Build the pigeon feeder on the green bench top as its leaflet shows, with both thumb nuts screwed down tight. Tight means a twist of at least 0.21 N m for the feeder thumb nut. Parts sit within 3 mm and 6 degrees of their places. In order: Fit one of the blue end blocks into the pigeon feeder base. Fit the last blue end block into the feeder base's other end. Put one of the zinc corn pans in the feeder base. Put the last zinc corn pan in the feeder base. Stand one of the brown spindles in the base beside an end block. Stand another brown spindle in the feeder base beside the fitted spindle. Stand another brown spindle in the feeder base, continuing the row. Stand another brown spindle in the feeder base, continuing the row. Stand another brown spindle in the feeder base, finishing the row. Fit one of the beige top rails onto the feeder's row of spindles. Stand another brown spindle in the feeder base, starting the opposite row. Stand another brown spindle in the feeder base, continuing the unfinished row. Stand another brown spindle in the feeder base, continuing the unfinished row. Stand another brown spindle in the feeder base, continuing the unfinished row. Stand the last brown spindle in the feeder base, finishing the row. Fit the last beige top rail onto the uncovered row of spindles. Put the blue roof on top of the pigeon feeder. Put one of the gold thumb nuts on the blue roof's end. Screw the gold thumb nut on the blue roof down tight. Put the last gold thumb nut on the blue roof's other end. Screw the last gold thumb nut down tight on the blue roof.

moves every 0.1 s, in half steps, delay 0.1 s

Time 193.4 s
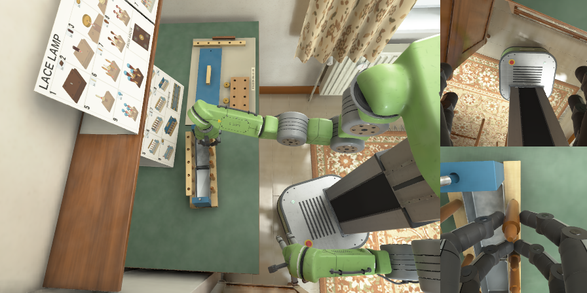C570 R468776354500600500600500504013t518484647i518514647m482507646r482493646e548722342 L540761239500600500473500596126t518574647i518426647m482426647r482574647e616727240

R507508497499500502500
R508516495498500503500
R508520498
R507522500
R507524500
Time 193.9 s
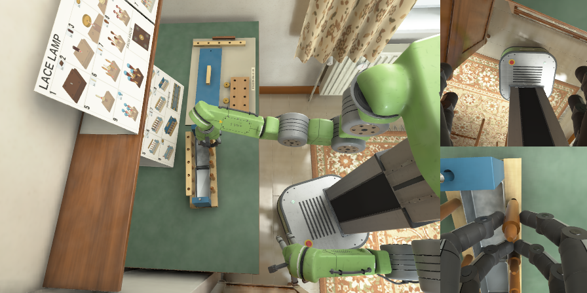C570 R468778353499600499600501504013t518484647i518514647m482507646r482493646e549723342 L540761239500600500473500596126t518574647i518426647m482426647r482574647e616727240

R506524499
R507516500502500501500
hold
R507502500
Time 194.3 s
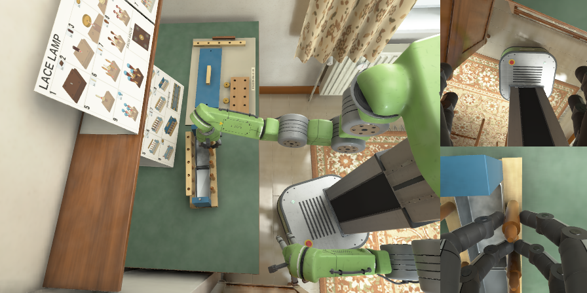C570 R468782353499600500600501504013t518484647i518514647m482507646r482493646e550725342 L540761239500600500473500596126t518574647i518426647m482426647r482574647e616727240

hold
Ri500498500
Rt500501500i500499500m500499500r500501500
Rt500499500i500501500m500501500r500499500
Rt500498500i500501500m500502500r500498500
Rt500497500i500502500m500502500r500497500
Rt500497500i500503500m500503500r500497500
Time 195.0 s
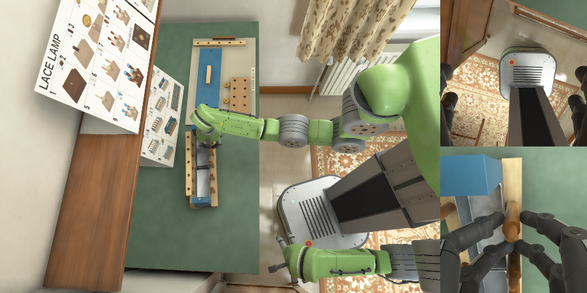C570 R468783353499600500600501504015t518483647i518515647m482508646r482492647e550726341 L540761239500600500473500596126t518574647i518426647m482426647r482574647e616727240

Rt500495500i500506500m500510500r500490500
Rt500497499i500505499m500511500r500490500
Rt500500499i500503499
Rt500502500
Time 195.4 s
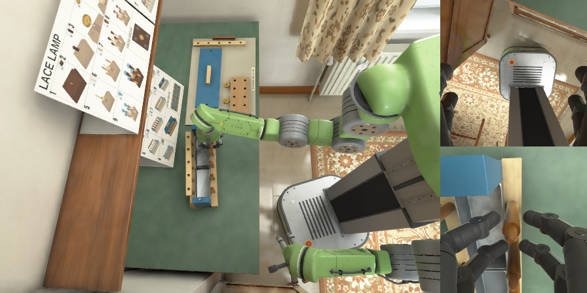C570 R468783353499600500600501504025t518478647i518519647m482515646r482484646e550726341 L540761239500600500473500596126t518574647i518426647m482426647r482574647e616727240

R506498499
R506482499
R506462501
R508448502
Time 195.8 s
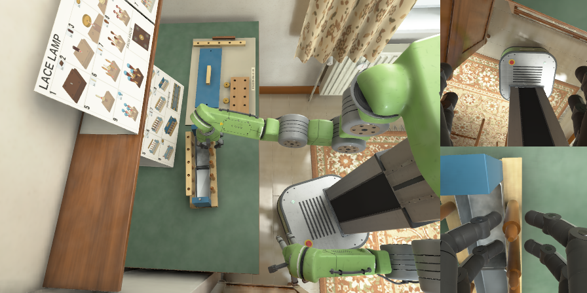C570 R468781353498600500600502504024t518480647i518520646m482520646r482480647e550725341 L540761239500600500473500596126t518574647i518426647m482426647r482574647e616727240

R509444505
R517444522500506500500
R526450542500512500500
R539470566499518497500
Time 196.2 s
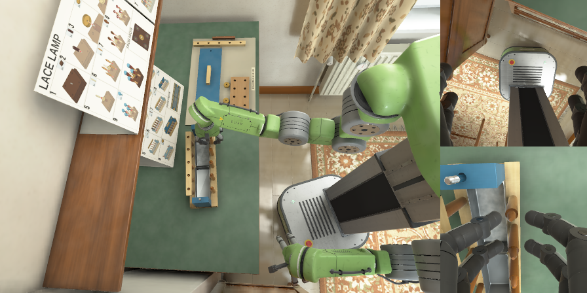C570 R469770355498600500600502503024t518480647i518520646m482520646r482480647e550720342 L540761238500600500473500596126t518574647i518426647m482426647r482574647e616727240

R547490580499522497500
R542502573499520497500
R530506554499514497500
R516506527
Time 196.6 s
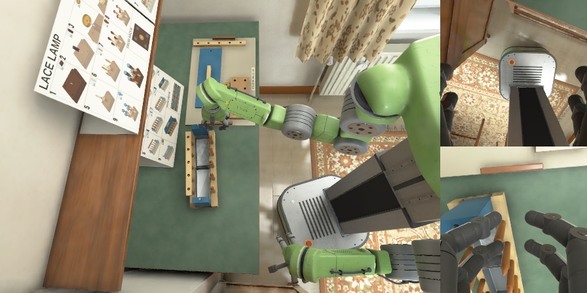C570 R476766369499600500599501489024t518480647i518520646m482520646r482480647e554718347 L540761239500600500473500596126t518574647i518426647m482426647r482574647e616727240

hold
hold
hold
hold
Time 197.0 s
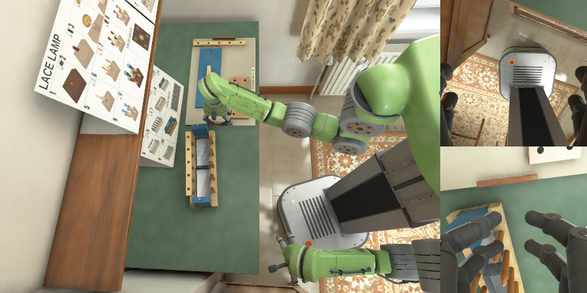C570 R477766373500600499599500486024t518480647i518520646m482520646r482480647e554718348 L540761239500600500473500596126t518574647i518426647m482426647r482574647e616727240

hold
R508500498
hold
hold
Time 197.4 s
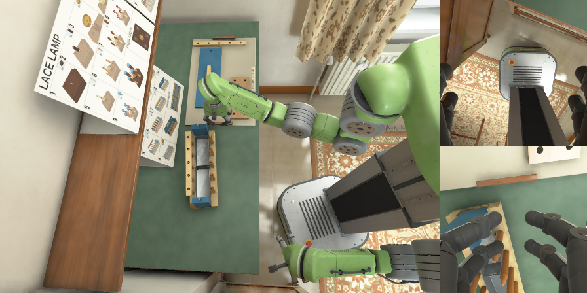C570 R478766372500600500599500486024t518480647i518520646m482520646r482480647e554718348 L540761239500600500473500596126t518574647i518426647m482426647r482574647e616727240

hold
B500497500
B500487500
B500473500
L504502509499500502500 B499460500
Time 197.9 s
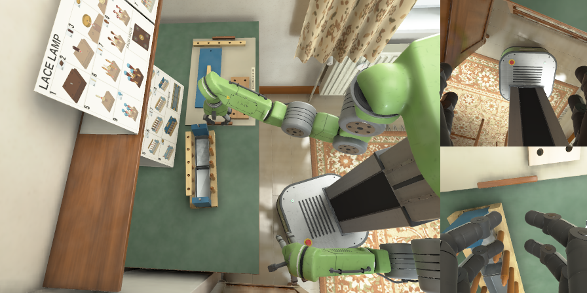C570 R477766374500600500599500486024t518480647i518520646m482520646r482480647e553718350 L539761240500600501473499596126t518574647i518426647m482426647r482574647e616727241

B499451499
B499448499
B500451499
B500460499
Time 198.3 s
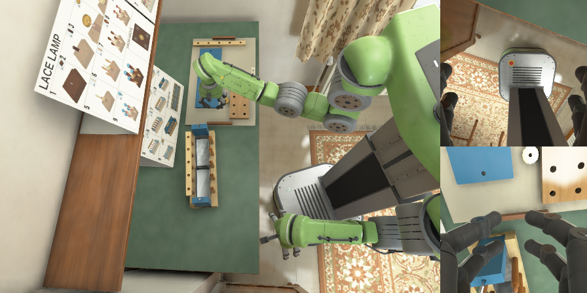C570 R472767395500600499599500486024t518480647i518520646m482520646r482480647e549718367 L533761262499600500473500596126t518574647i518426647m482426647r482574647e611727259

B500473499
B500488500
hold
L510504492
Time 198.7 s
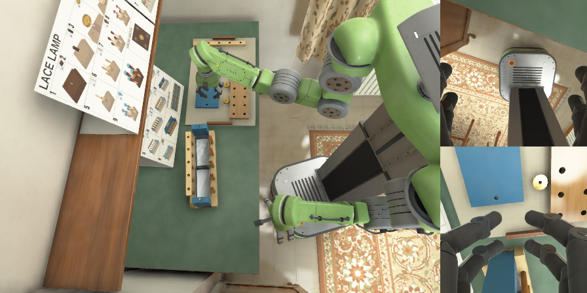C570 R469766404500600499599500486024t518480647i518520646m482520646r482480647e546718379 L531761270499600500473500596126t518574647i518426647m482426647r482574647e608727271

hold
hold
hold
R506504506
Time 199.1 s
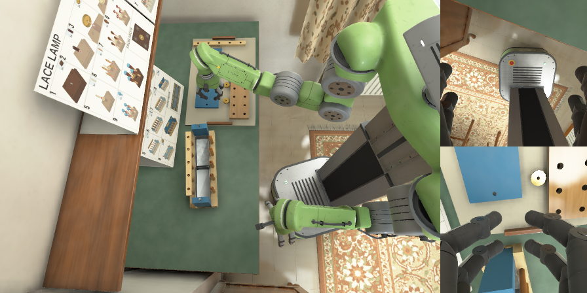C570 R470766403500600500599500486024t518480647i518520646m482520646r482480647e546718379 L531761269499600500473500596126t518574647i518426647m482426647r482574647e608727270

hold
hold
hold
R512502515500508500500t500498500i500501500m500502500r500498500 L507502497
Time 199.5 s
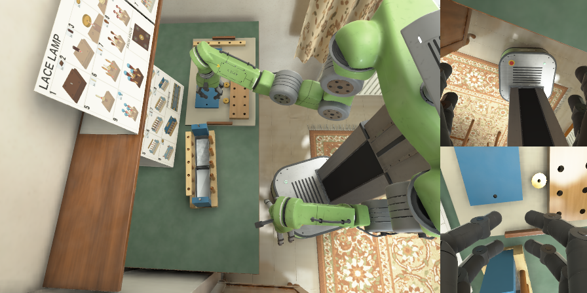C570 R470766404500600499599500486024t518480647i518520646m482520646r482480647e546718379 L531761270499600500473500596126t518574647i518426647m482426647r482574647e608727271

R518506539502518501500
R527510571502532501500m500501500
R534514594503544499500i500501500
R540518611504552500500
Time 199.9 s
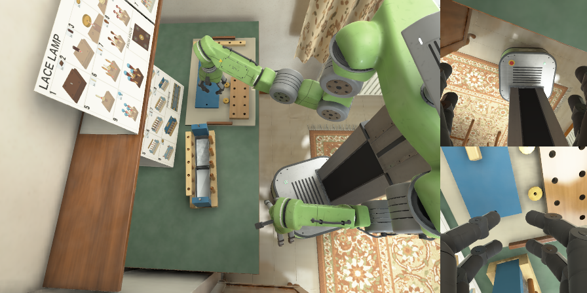C570 R473767414500600500596500470026t518478647i518521646m482522646r482478647e546719381 L531761270499600500473500596126t518574647i518426647m482426647r482574647e608727271

R541520620506556501500
R545524622506558501500
R547526623506558501500
R548528621505558503500
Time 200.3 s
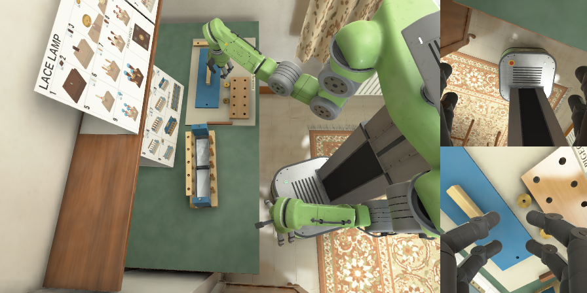C570 R481772438500600503576502436027t518478647i518522646m482522646r482478647e546722390 L531761270499600500473500596126t518574647i518426647m482426647r482574647e608727271

R549530619505558503500
R551534619505556503500
R551534619507556504500
R551536616507556504500
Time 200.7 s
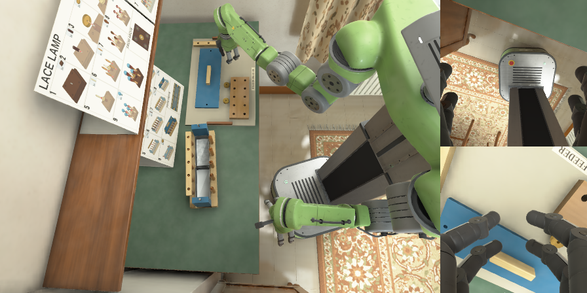C570 R490779463500600505545504411027t518478647i518522646m482522646r482478647e546724403 L531761270499600500473500596126t518574647i518426647m482426647r482574647e608727271

R550538613507554504500
R548538605507550504500
R544534593507544504500
R535526569505534503500
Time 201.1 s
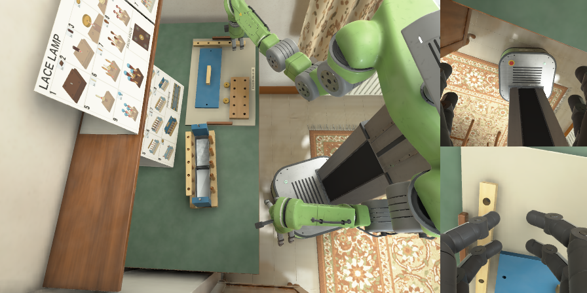C570 R499786486501600508509508401027t518478647i518522646m482521646r482478647e546723416 L531761270499600500473500596126t518574647i518426647m482426647r482574647e608727271

R525516544505522503500
R512508519503512502500
hold
R504498498
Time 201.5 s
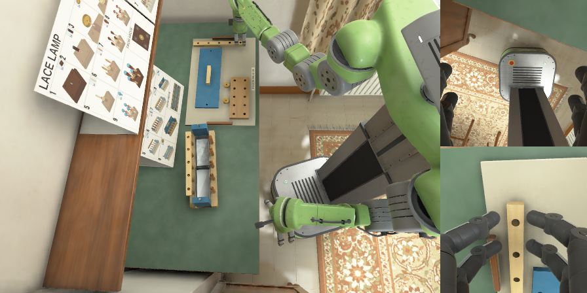C570 R503790495501600509495509401027t518478647i518522646m482521646r482478647e547720424 L531761270499600500473500596126t518574647i518426647m482426647r482574647e608727271

hold
R505502496
R502512497
R500524496
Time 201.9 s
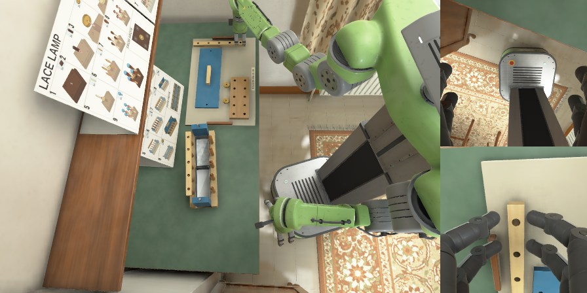C570 R503790495501600510495510401027t518478647i518522646m482521646r482478647e547720424 L531761270499600500473500596126t518574647i518426647m482426647r482574647e608727271

R500532496
R503534495
R505530496
R506522494
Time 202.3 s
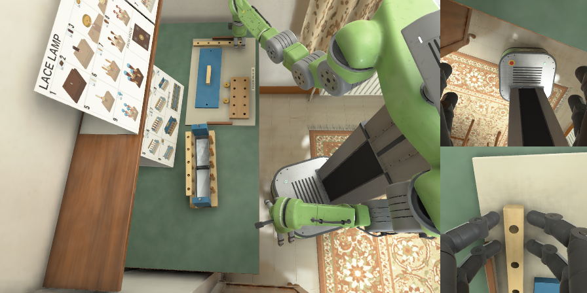C570 R503797495501600509495509401027t518478647i518522646m482521646r482478647e546721424 L531761270499600500473500596126t518574647i518426647m482426647r482574647e608727271

R505510496
hold
hold
Rt500503500i500498501m500498501r500503500
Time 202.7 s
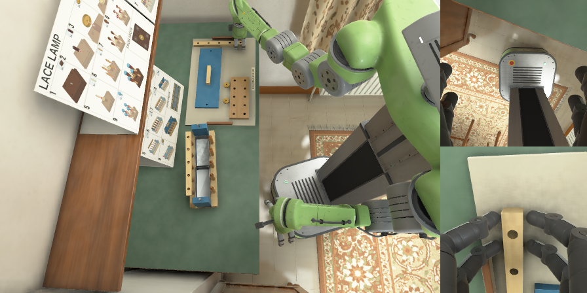C570 R503798495501600510495510401027t518478647i518521646m482521646r482478647e546722425 L531761270499600500473500596126t518574647i518426647m482426647r482574647e608727271

Rt500505500i500496501m500496501r500505500
Rt500505500i500496500m500496500r500505500
Rt500505500i500494500m500494500r500505500
Rt500505500i500494500m500494500r500505500
Rt500505498i500493498m500493498r500507498
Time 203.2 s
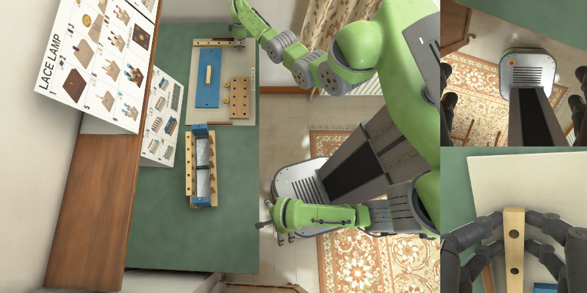C570 R502798494501600509495510401020t518483647i518519647m482519647r482483647e546721425 L531761269499600500473500596126t518574647i518426647m482426647r482574647e608727271

Rt500514494i500479491m500479491r500520491
Rt500523488i500466481m500466481r500532482
Rt500525486i500464479m500464479r500535479
Ri500465480r500534480
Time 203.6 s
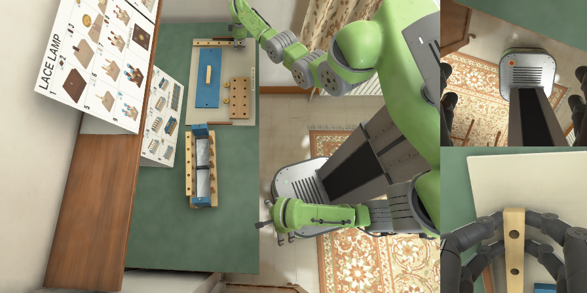C570 R502799495501600509495509401016t518485646i518517646m482517646r482485646e546721425 L531761270499600500473500596126t518574647i518426647m482426647r482574647e608727271

R507502497t500524487
Rr500533481
hold
R507500497
R507490497
R506474494502498501500
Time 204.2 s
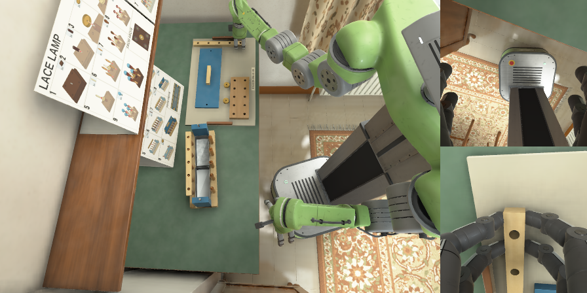C570 R502799495501600510495510401015t518486646i518517646m482517646r482485646e546722425 L531761270499600500473500596126t518574647i518426647m482426647r482574647e608727271

R500448481501494503500
R493430463499490502500
R482424430497480501500
R475428400496468500500
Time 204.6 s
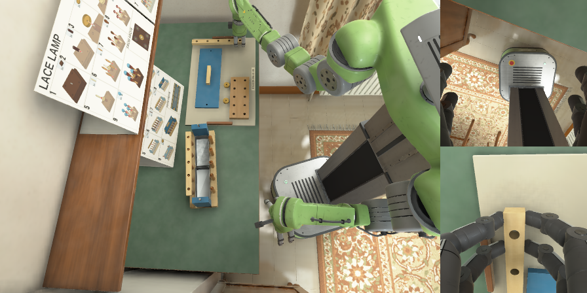C570 R502790492499599510499510401015t518486646i518517646m482517646r482485646e547723420 L531761270499600500473500596126t518574647i518426647m482426647r482574647e608727271

R468440380496462500500
R466448376496460500500
R467458371494458501500
R468462370494458501500
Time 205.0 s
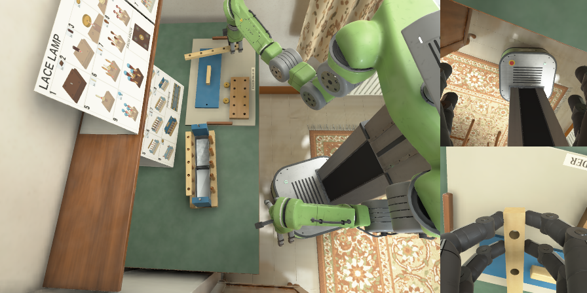C570 R495777470497600509522509403015t518486646i518517646m482517646r482485646e549727406 L531761270499600500473500596126t518574647i518426647m482426647r482574647e608727271

R470466369494458501500
R470468369493456503500
R471470367493456503500
R474470367493456503500
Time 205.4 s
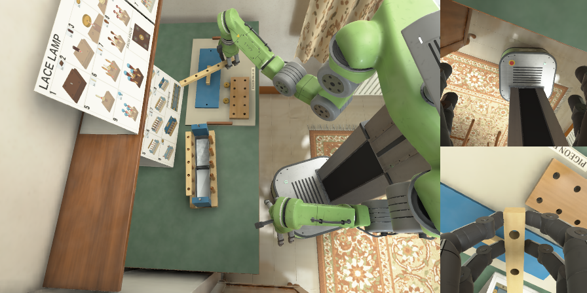C570 R488769444493600505550508414015t518486646i518517646m482517646r482485646e552727392 L531761270499600500473500596126t518574647i518426647m482426647r482574647e608727271

R475472365493456503500
R478476364495456504500
R481480364498454503500
R482484362498454503500e487490459
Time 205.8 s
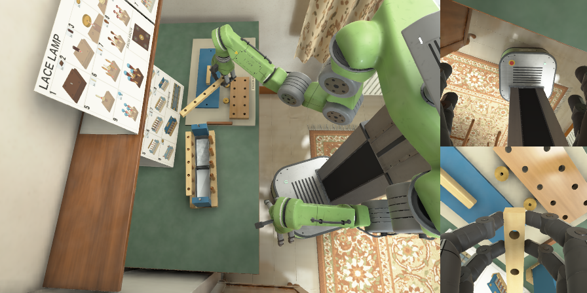C570 R481763413490599500576508435015t518486646i518517646m482517646r482485646e556726378 L531761270499600500473500596126t518574647i518426647m482426647r482574647e608727271

R483490360500452500500
R483498360503452499500
R483508360504450500500
R483514363506450501500
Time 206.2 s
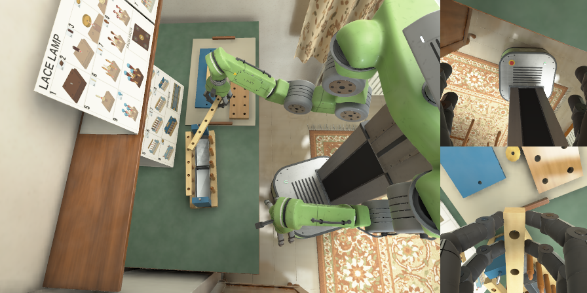C570 R476761386490599499593509464015t518486646i518517646m482517646r482485646e558725370 L531761270499600500473500596126t518574647i518426647m482426647r482574647e608727271

R481522371506450501500
R478528388504454500500
R478530418502464501500
R480526448500476500500
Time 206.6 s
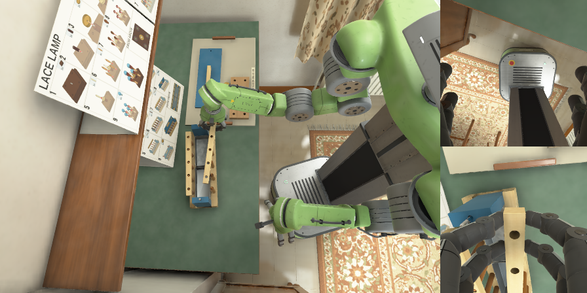C570 R472764363490599501599510493015t518486646i518517646m482517646r482485646e556726365 L531761269499600500473500596126t518574647i518426647m482426647r482574647e608727271

R491516476
R500506493
hold
hold
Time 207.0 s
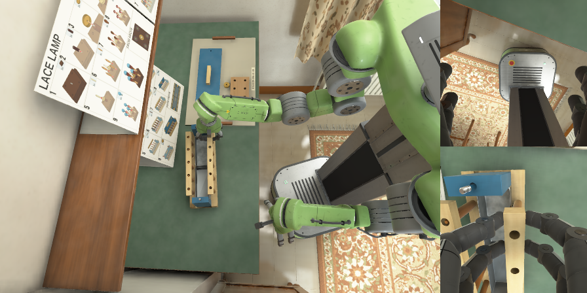C570 R468768356490600501599510504015t518486646i518517646m482517646r482485646e553727363 L531761269499600500473500596126t518574647i518426647m482426647r482574647e608727271

hold
hold
R503502502
R505502503
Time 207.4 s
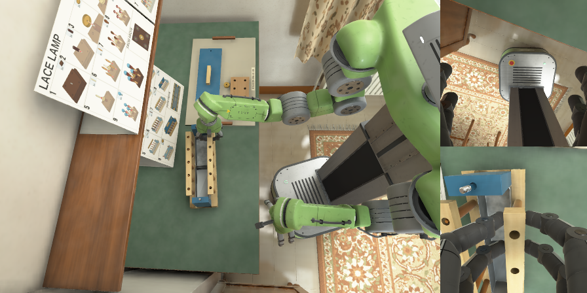C570 R468768356490600500599510504015t518486646i518517646m482517646r482485646e553727364 L531761269499600500473500596126t518574647i518426647m482426647r482574647e608727271

hold
R506502501
hold
hold
R505504503496496500500
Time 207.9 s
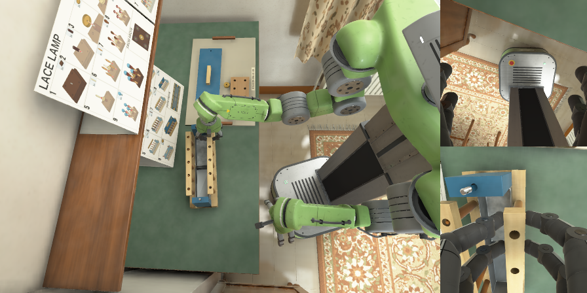C570 R468768357490600500599510504015t518486646i518517646m482517646r482485646e553727364 L531761270499600500473500596126t518574647i518426647m482426647r482574647e608727271

R503506507491494499500
R503510507
R504514505
R504518500
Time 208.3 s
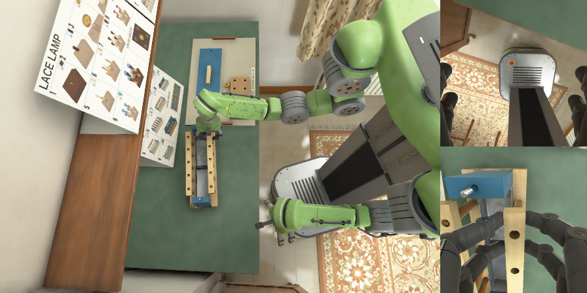C570 R468769357491599496599510506015t518486646i518517646m482517646r482485646e552728364 L531761269499600500473500596126t518574647i518426647m482426647r482574647e608727271

R504518500
R507520500498500499500
R507520500
R506516501
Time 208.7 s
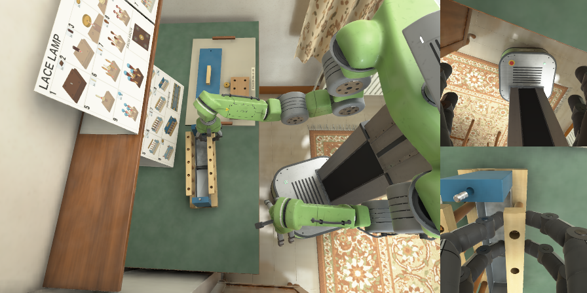C570 R467772357491600496599509506015t518486646i518517646m482517646r482485646e552730365 L531761269499600500473500596126t518574647i518426647m482426647r482574647e608727271

hold
hold
Re473492495
hold
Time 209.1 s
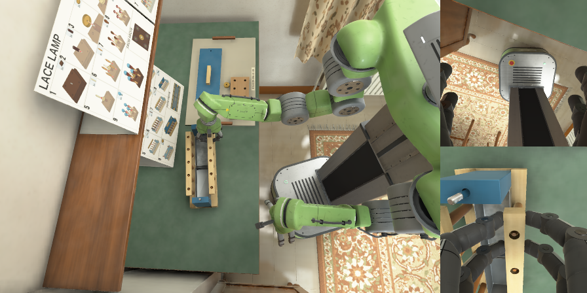C570 R468773357491599496599509506015t518486646i518517646m482516646r482485646e553730365 L531761269499600500473500596126t518574647i518426647m482426647r482574647e608727271

hold
Rt500518492i500473487m500473487r500526487
Rt500506498i500490497m500490497r500510497
Rt500499500i500500501m500501500r500499500
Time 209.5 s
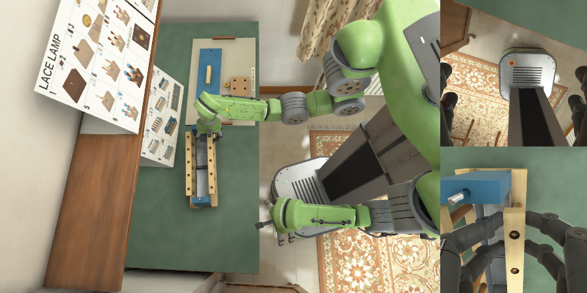C570 R468773357491599496599509506016t518485646i518517646m482517646r482485646e553730365 L531761269499600500473500596126t518574647i518426647m482426647r482574647e608727271

Rt500499500i500501500
Rt500499500i500502500m500502500r500499500
Rt500499500i500502500m500502500r500499500
Rt500497500i500503500m500503500r500497500
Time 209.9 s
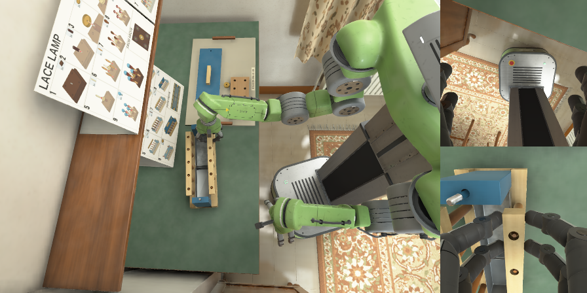C570 R467774357491600496599509506021t518483647i518520646m482519646r482482646e553730365 L531761269499600500473500596126t518574647i518426647m482426647r482574647e608727271

Rt500497499
Ri500501500m500501500
Rt500498500r500498500
R504498500
R504484500
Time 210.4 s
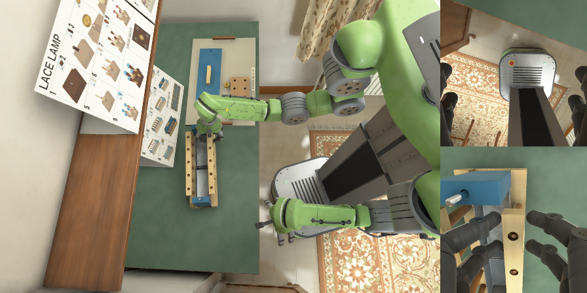C570 R468774357491599495599509506026t518479646i518522647m482521646r482479646e553730365 L531761270499600500473500596126t518574647i518426647m482426647r482574647e608727271

R506466501t500497500i500502500m500503500r500497500
R509450512
R511446528m500502500
R510460556503502499500
